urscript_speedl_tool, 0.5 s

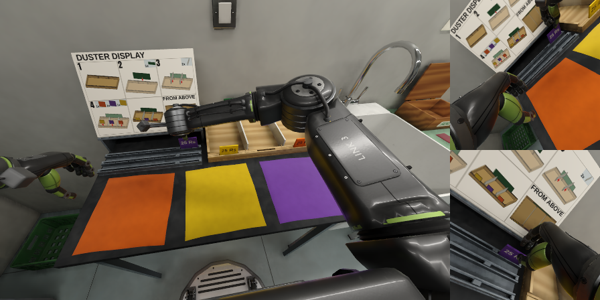R -156 413 471, -4 98 22, -15 -22 96, 18, tips 15 30 124, 21 64 125, 4 63 125, -12 65 122, -27 67 109. L -388 367 220, 0 100 1, -6 1 -100, 50, tips 15 -14 125, 21 -79 125, 4 -79 125, -12 -80 122, -27 -82 109. Base. Head -8 47. Camera 509, 0 73 68, 100 0 0

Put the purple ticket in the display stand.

speedl(in_tool([0.005, -0.019, 0.061, 0.00, 0.00, 0.00]), a=5) # right
rq_move(207) # right
set_thumb([0.000, 0.000, 0.000]) # right
set_index([0.000, 0.000, 0.000]) # right
set_middle([0.000, 0.000, 0.000]) # right
set_ring([0.000, 0.000, 0.000]) # right
set_little([0.000, 0.000, 0.000]) # right
speedl(in_tool([0.000, 0.000, 0.000, 0.00, 0.00, 0.00]), a=5) # left
rq_move(121) # left
set_thumb([0.000, 0.000, 0.000]) # left
set_index([0.000, 0.000, 0.000]) # left
set_middle([0.000, 0.000, 0.000]) # left
set_ring([0.000, 0.000, 0.000]) # left
set_little([0.000, 0.000, 0.000]) # left
set_base([0.000, 0.000, 0.000])
set_head([0.00, 0.00])
